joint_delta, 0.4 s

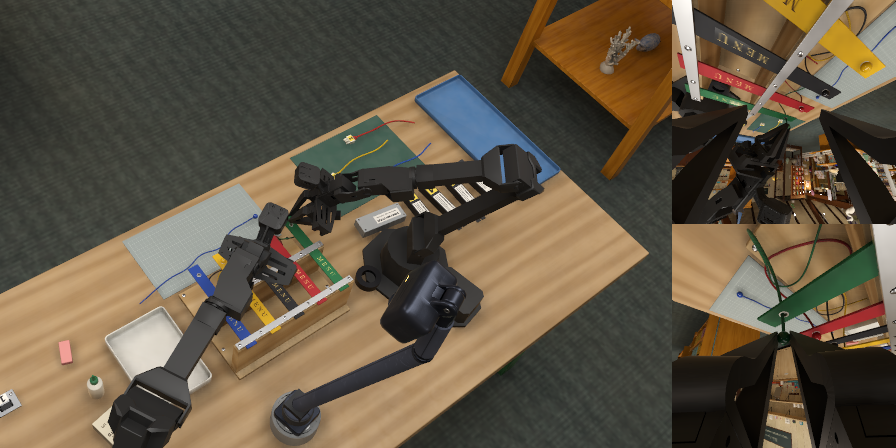R joints 37 -36 147 0 26 -1, 290 -295 945, 53 41 -74, -61 79 0, 11. L joints 75 35 51 -1 58 2, 233 -145 996, 17 -56 -81, 96 29 0, 66. Camera -257 546 2343, 27 -52 -81, -76 -63 15

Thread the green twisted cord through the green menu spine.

R505501522489477516498
